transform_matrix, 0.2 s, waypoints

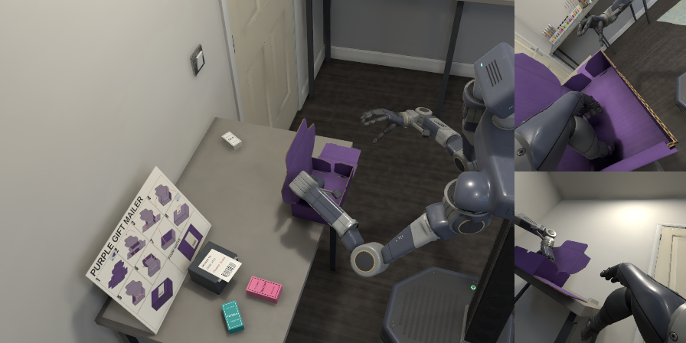R 433 -329 900, 69 63 -36, 32 18 93, 96, tips 15 -12 123, 21 104 125, 4 106 125, -12 107 122, -28 103 103. L 539 44 889, 5 1 -100, -1 100 1, 60, tips 15 -9 125, 21 -84 126, 4 -85 125, -12 -84 121, -28 -87 109. Base. Camera 172 1191 2377, 30 -60 -74, -93 -35 -9
right matrix: -0.653 0.315 0.689 0.433 0.754 0.184 0.631 -0.329 0.072 0.931 -0.358 0.900; gripper: 0.096; thumb: 0.015 -0.012 0.123; index: 0.021 0.104 0.125; middle: 0.004 0.106 0.125; ring: -0.012 0.107 0.122; little: -0.028 0.103 0.103
left matrix: -0.999 -0.011 0.053 0.539 -0.010 1.000 0.013 0.044 -0.053 0.012 -0.999 0.889; gripper: 0.060; thumb: 0.015 -0.009 0.125; index: 0.021 -0.084 0.126; middle: 0.004 -0.085 0.125; ring: -0.012 -0.084 0.121; little: -0.028 -0.087 0.109
base: 0.000 0.000 0.000

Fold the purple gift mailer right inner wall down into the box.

right matrix: -0.520 0.165 0.838 0.433 0.853 0.145 0.501 -0.307 -0.039 0.976 -0.216 0.855; gripper: 0.095; thumb: 0.015 -0.011 0.123; index: 0.021 0.105 0.125; ring: -0.012 0.106 0.122; little: -0.028 0.104 0.103
left matrix: -0.998 -0.023 0.051 0.540 -0.020 0.998 0.058 0.044 -0.052 0.057 -0.997 0.874; gripper: 0.067; index: 0.020 -0.098 0.125; middle: 0.004 -0.084 0.125; ring: -0.012 -0.084 0.122; little: -0.028 -0.086 0.109
